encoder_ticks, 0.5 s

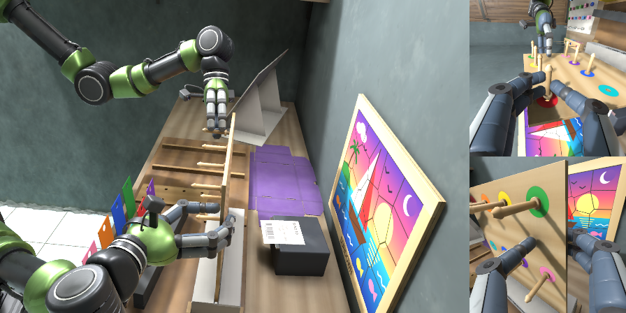R joints 41 20 87 95 -105 17, 635 -393 229, 91 41 0, 41 -91 0, 30, tips 0 -25 145, 12 23 146, -12 23 146. L joints -19 45 76 34 -104 -64, 647 -174 284, -6 -97 -25, 10 25 -96, 5, tips 0 12 145, 12 -11 146, -12 -9 147. Torso joints 585. Base. Camera 565 -845 614, 16 85 -50, 99 -13 9
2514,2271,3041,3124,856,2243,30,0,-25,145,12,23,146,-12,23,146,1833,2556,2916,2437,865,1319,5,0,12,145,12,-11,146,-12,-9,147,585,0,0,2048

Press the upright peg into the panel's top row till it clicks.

2514,2271,3041,3124,856,2243,30,0,-25,145,12,23,146,-12,23,146,1835,2567,2893,2439,878,1310,0,0,9,144,12,-8,145,-12,-6,146,585,0,0,2048
